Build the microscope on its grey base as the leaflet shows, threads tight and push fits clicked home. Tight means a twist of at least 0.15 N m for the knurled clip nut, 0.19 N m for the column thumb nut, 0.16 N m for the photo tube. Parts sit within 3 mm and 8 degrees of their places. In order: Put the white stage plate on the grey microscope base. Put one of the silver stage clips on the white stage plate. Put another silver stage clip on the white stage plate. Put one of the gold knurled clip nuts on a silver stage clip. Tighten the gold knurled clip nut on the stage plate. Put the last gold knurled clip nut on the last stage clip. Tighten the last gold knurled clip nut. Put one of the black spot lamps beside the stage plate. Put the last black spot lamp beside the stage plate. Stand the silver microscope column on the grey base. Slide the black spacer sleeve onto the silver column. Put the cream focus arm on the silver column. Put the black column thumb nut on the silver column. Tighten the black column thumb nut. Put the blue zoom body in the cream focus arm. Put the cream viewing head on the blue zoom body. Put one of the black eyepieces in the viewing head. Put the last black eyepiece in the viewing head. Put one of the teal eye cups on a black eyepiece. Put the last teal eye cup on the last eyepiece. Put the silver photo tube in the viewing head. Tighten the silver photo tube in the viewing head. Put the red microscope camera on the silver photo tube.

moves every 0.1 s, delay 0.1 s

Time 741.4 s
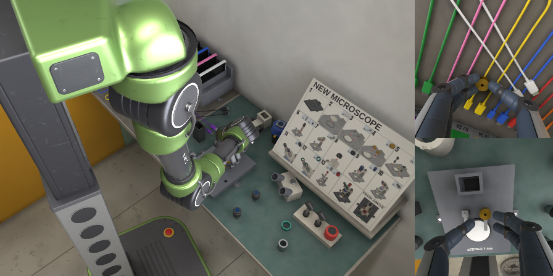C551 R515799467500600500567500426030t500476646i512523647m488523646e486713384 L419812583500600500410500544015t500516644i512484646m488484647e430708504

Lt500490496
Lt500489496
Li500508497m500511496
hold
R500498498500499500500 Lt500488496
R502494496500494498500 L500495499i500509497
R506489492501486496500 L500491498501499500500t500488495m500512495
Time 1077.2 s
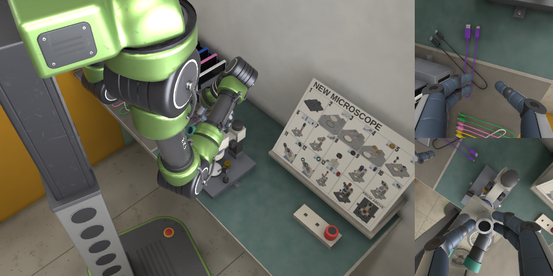C551 R505748465501600501599499489027t500478645i512522647m488522647e485702385 L475790520512598514435518426038t500528646i512473646m488473647e424703466

hold
R500500499500502500500t500499500i500499499m500499499
R500500499500504500500t500504498i500498498m500497498
R500500499500521500500t500509496i500495497m500494497
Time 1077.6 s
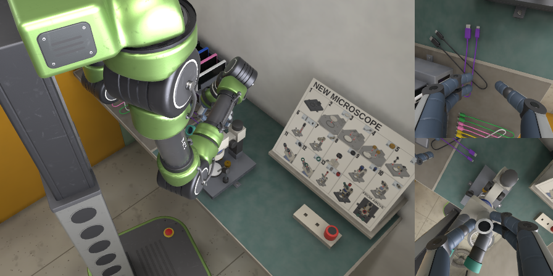C551 R505748465502600501599498488024t500478646i512519647m488520647e485702385 L475790520512598514435518426038t500528646i512473646m488473647e424703466

R500499499501541500500t500511496i500494498m500493498
R500499499501556500500i500494499m500492498
R500499499502563500500
R500499500502565500500
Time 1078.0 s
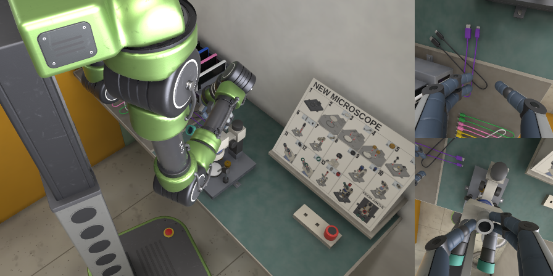C551 R506749465502600500587498451021t500480644i512517645m488519646e482702380 L475790520512598514435518426038t500528646i512473646m488473647e424703466

R500499500502565500500
R500499500502565500500
R500499500503562500500t500508498
R499498501503544500500t500506499i500497499m500494499
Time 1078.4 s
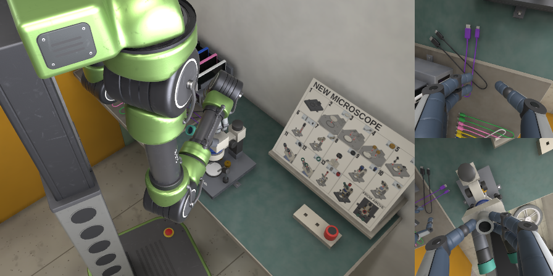C551 R506749465502600498529498404021t500480644i512517646m488519646e477703370 L475790520512598514435518426038t500528646i512473646m488473647e424703466

R499498501503523500500
Ri500496498m500493498
R499499500t500507498i500494498m500491497
Rt500508497i500493498m500490497
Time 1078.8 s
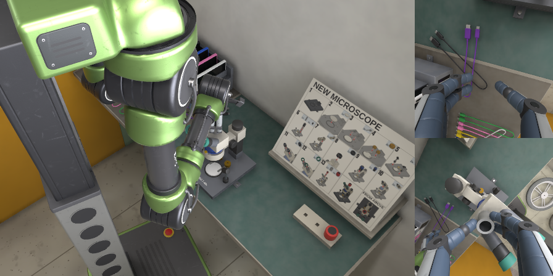C551 R506749465502600500491501400022t500481645i512518646m488520647e476703366 L475790520512598514435518426038t500528646i512473646m488473647e424703466

R499499500500500500500i500492498
hold
hold
R499499500500499500500t500504499i500496499m500495499
R499499500500494500500t500501500i500501500m500499500
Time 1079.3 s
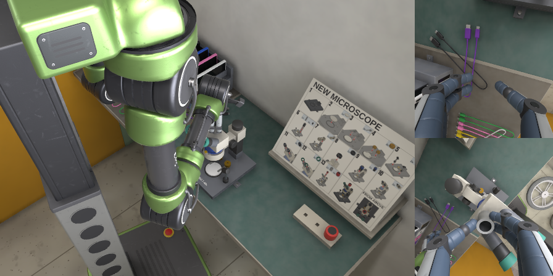C551 R506749465502600500490501401021t500481645i512518646m488520647e476703366 L475790520512598514435518426038t500528646i512473646m488473647e424703466

R499500500499477500500t500498500i500502500m500501500
R498500499499458500500t500498500i500502500m500502500
R498500499499444500500
R498499500499437500500
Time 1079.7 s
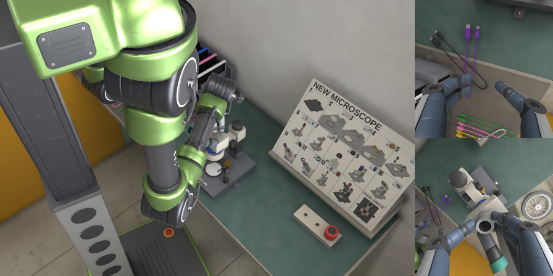C551 R506749465502600500529499404026t500478645i512520646m488522647e477703369 L475790520512598514435518426038t500528646i512473646m488473647e424703466

R499499500499434500500
R499499500500434500500
R499499499499434501500
R499499499499437501500
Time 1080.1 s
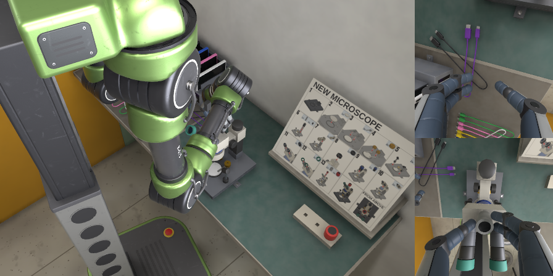C551 R505749465503600500587498452026t500478645i512520646m488523647e482703379 L475790520512598514435518426038t500528646i512473646m488473647e424703466

R499498499499455501500
hold
R499499498
Rt500501499
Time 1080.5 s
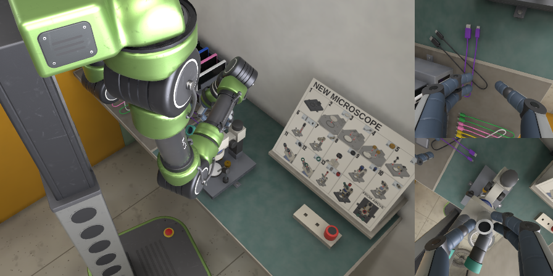C551 R505748465502600500599499488027t500478645i512520646m488523647e485702385 L475790520512598514435518426038t500528646i512473646m488473647e424703466

hold
hold
R500500499500501500500t500499500m500498499
R500500500500502500500t500502500i500498500m500495499
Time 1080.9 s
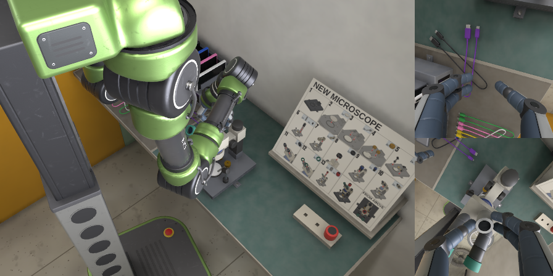C551 R505748465501600500599499489026t500478644i512520646m488523647e485702386 L475790520512598514435518426038t500528646i512473646m488473647e424703466

Rt500507499i500495499m500493498
R500499499500505500500t500510497i500492498m500491497
R500499499501521499500
R500499499501541499500t500510497i500494498m500491497
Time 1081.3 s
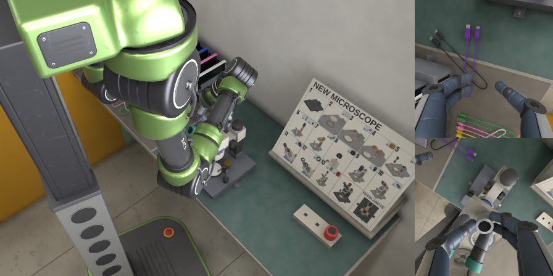C551 R505749465501600500599499484022t500479644i512517646m488519646e485702385 L475790520512598514435518426038t500528646i512473646m488473647e424703466

R500499499501556500500t500508498i500495499m500493498
R500499499502562500500t500506498i500497499m500494498
R500499500502565500500
R500499500502565500500t500507498i500496499
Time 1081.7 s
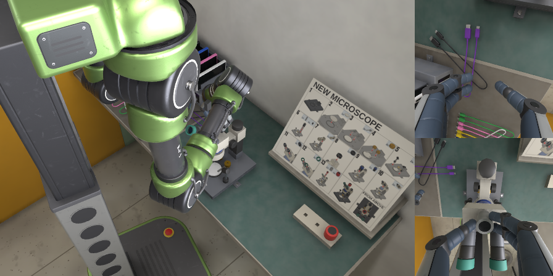C551 R506749465502600499570498429021t500480644i512517646m488519646e481703377 L475790520512598514435518426038t500528646i512473646m488473647e424703466

R500499500503566500500
R500499500503562500500m500493498
R499499500503544500500
Rt500507498m500490497
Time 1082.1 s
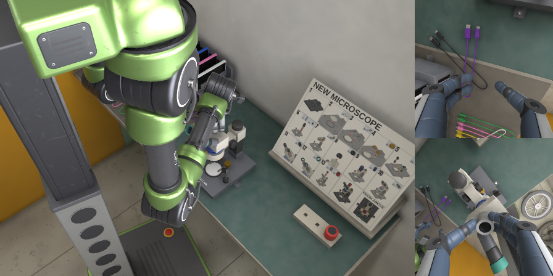C551 R506749465502600499503499400020t500481644i512515646m488521646e477703368 L475790520512598514435518426038t500528646i512473646m488473647e424703466

Rt500508498i500497499m500488497
R498499500t500508497m500487496
R498499500500501500500t500509497i500496499m500486496
hold
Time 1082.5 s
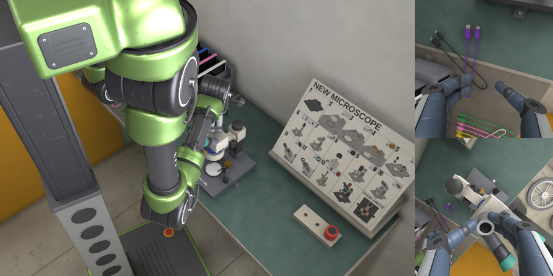C551 R506749465502600501490501400020t500481644i512515645m488522647e476703366 L475790520512598514435518426038t500528646i512473646m488473647e424703466

hold
hold
R498500500500499500500t500504499i500498499m500493498
R498500500500495500500t500501500i500501500m500500501
R498500499499482500500t500499500i500502500m500501500
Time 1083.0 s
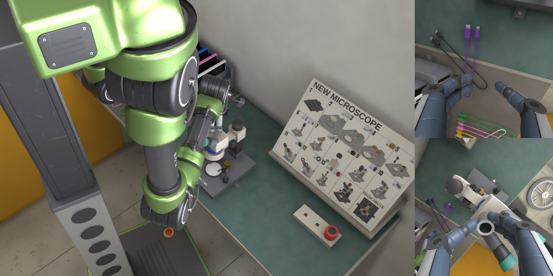C551 R506748465502600501490501400020t500481644i512515646m488522647e476703366 L475790520512598514435518426038t500528646i512473646m488473647e424703466

R497500499499468500500t500498500i500502500m500502500
R498500499499457500500
R498499500499454500500
R498499500500466500500m500499500
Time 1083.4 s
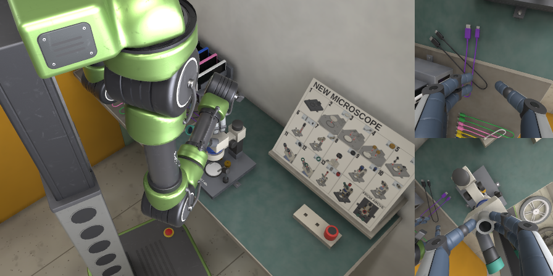C551 R506749465502600500534499406026t500479645i512518646m488524647e477703370 L475790520512598514435518426038t500528646i512473646m488473647e424703466

hold
hold
Rt500501500
Ri500497499
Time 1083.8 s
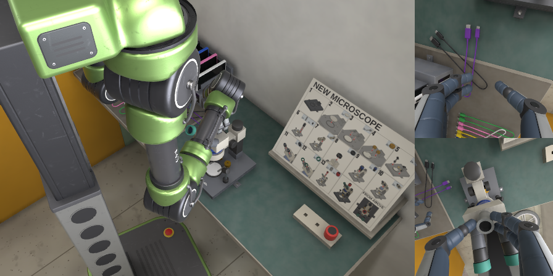C551 R506749465502600501548500412025t500479644i512519646m488523647e478703371 L475790520512598514435518426038t500528646i512473646m488473647e424703466

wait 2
Ri500496499
hold
R499500499
Rt500500499i500496498
Ri500495498
hold
Rt500501500
hold
Rt500496502i500501501m500494500
Ri500502501
Rt500502500i500498500m500496499
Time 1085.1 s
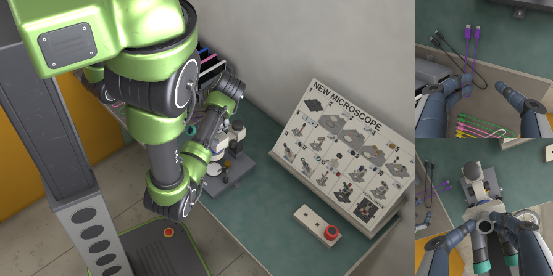C551 R506749465502600501548500412026t500477645i512519646m488521647e478703371 L475790520512598514435518426038t500528646i512473646m488473647e424703466

Rt500513496i500491497m500491496
R499500500t500521491i500484494m500484493
Rt500520491i500484494m500483493
R499499500500502500500t500514495i500487496m500487496
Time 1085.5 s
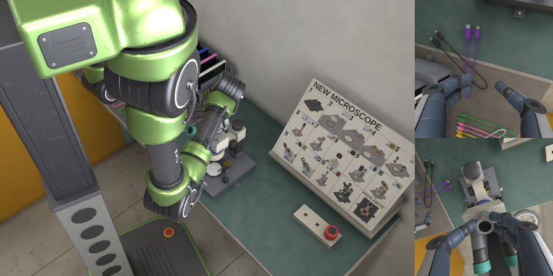C551 R506749465502600501548500412020t500481644i512517646m488519646e478703371 L475790520512598514435518426038t500528646i512473646m488473647e424703466

R499499500500505500500t500512496i500488496
R499499500500510500500
R499499500500514500500t500515495i500486496m500485495
R499499500501514500500t500517494i500485495m500483494
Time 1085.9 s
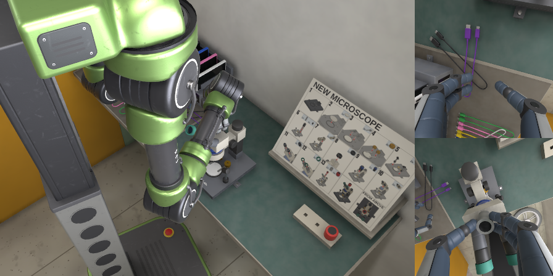C551 R506749465502600500541499409020t500481644i512517646m488520646e478703371 L475790520512598514435518426038t500528646i512473646m488473647e424703466

Rt500519492i500483494m500481493
Ri500483493
R499499500500502500500
hold
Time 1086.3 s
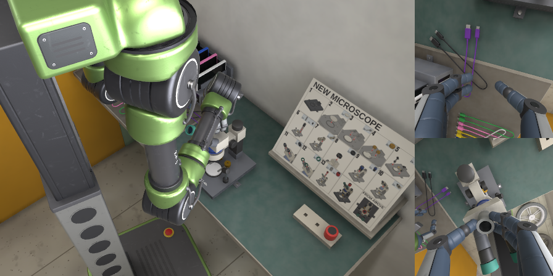C551 R506749465502600500532500405019t500482644i512517646m488520646e477703369 L475790520512598514435518426038t500528646i512473646m488473647e424703466

hold
R499499499501503500500
R499499499501506500500
R499499500501509500500
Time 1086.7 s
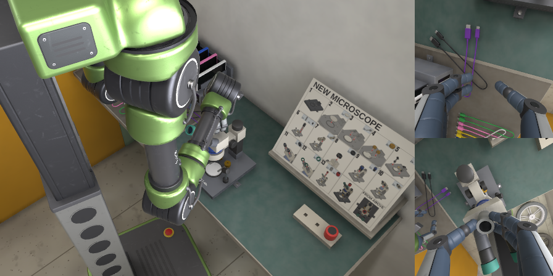C551 R506749465502600500530500405019t500482644i512517646m488520646e477703369 L475790520512598514435518426038t500528646i512473646m488473647e424703466

R499499500500510500500
R499499500500508500500
hold
hold
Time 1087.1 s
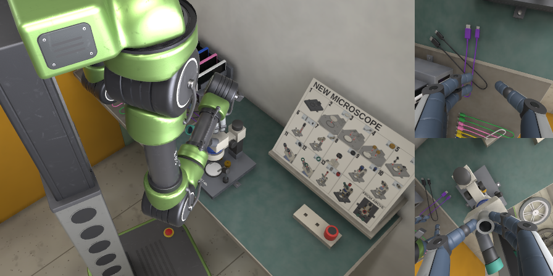C551 R506749465502600500521500402019t500482644i512517646m488520646e477703368 L475790520512598514435518426038t500528646i512473646m488473647e424703466

hold
Rt500514494i500487495m500486495
R499498499500500500500t500505499i500495499m500495499
R499497499t500499500i500501500m500501500
R499496499t500498500i500502500m500502500
R498494499t500497500i500503500m500503500
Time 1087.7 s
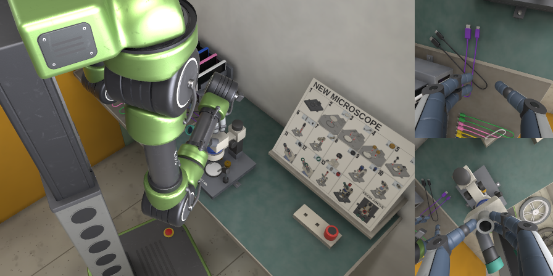C551 R506748465502600500521500402023t500480644i512519647m488521647e477703368 L475790520512598514435518426038t500528646i512473646m488473647e424703466

R499490499t500496500i500503500m500503500
R500481498501500499500t500487501i500514500m500511500
R506474497502501499500t500489501i500514500
R523477488504503497500t500492501i500510500
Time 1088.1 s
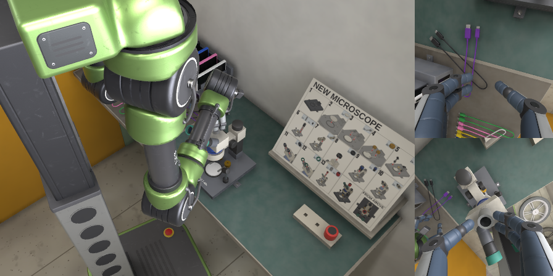C551 R506744465503600501521500402039t500471645i512527647m488528647e477703368 L475790520512598514435518426038t500528646i512473646m488473647e424703466

R541485478506505494500t500496500
R553502466506506493500
R556517459504505492500
R555529455501504492500
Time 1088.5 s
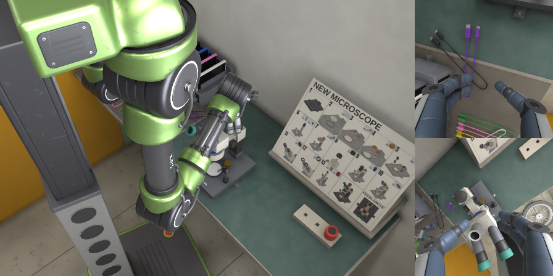C551 R522742456509599507515506401051t500466645i512534647m488533647e473703364 L475790520512598514435518426038t500528646i512473646m488473647e424703466

R554534454499504492500
R553537454499503493500
R552538453498503493500
R552539453498503493500
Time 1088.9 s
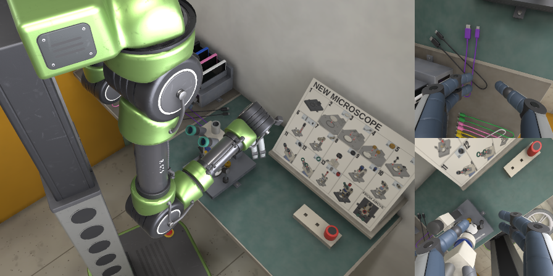C551 R539752443516598507512504401051t500465645i512534647m488533647e469702363 L475790520512598514435518426038t500528646i512473646m488473647e424703466

R552538453498503492500
R552539453498503492500
R551539453498503493500
R552539453497504493500
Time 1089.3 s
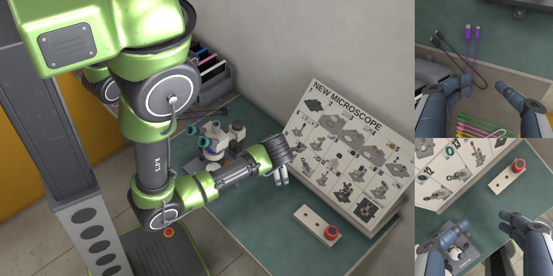C551 R557766427524597504509502400051t500465645i512534647m488534647e469702366 L475790520512598514435518426038t500528646i512473646m488473647e424703466

R552538454497504493500
R553539455498504492500
R553539455498504492500
R553539457498505492500
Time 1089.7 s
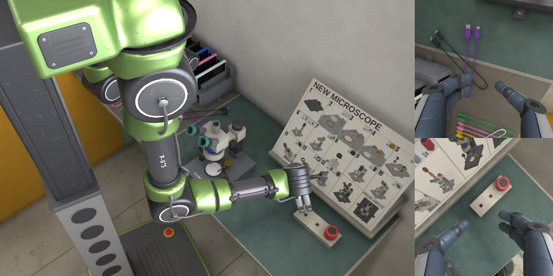C551 R576779412532595501505499400051t500465645i512534647m488534647e477703371 L475790520512598514435518426038t500528646i512473646m488473647e424703466

R552537461498505492500
R546532470500506493500
R538525480501506493500
R525516490501506495500
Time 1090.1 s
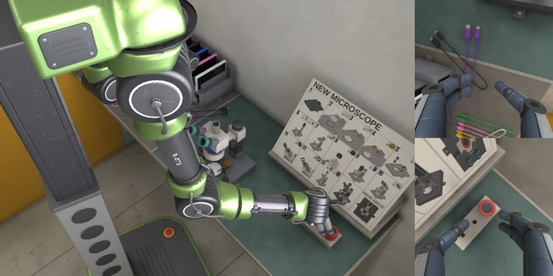C551 R593792399540592498498499400051t500465645i512534647m488534647e492702373 L475790520512598514435518426038t500528646i512473646m488473647e424703466

R514509496501504496500
R506504499
hold
hold
